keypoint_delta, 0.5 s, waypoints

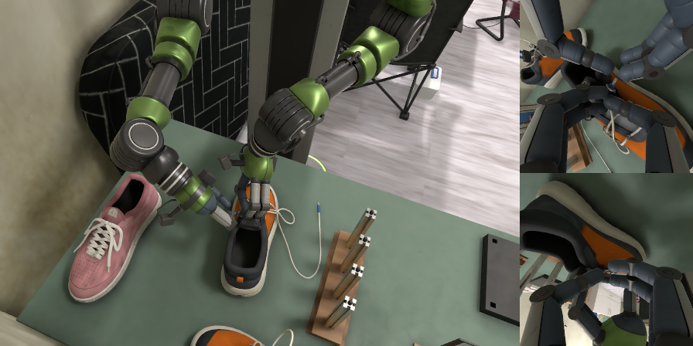R -37 673 350, 50 86 11, -55 22 80, 5, tips 0 -12 129, 12 11 130, -12 11 131. L 1 683 349, -17 73 -66, -41 56 72, 0, tips 0 5 129, 12 -7 132, -12 -4 131. Base. Camera 790, 4 83 56, 100 -4 0

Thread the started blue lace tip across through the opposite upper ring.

R514513499501500496497501503t500500500i500500500m500500500 L501500501t500497498i500504498m500503498 B500500500
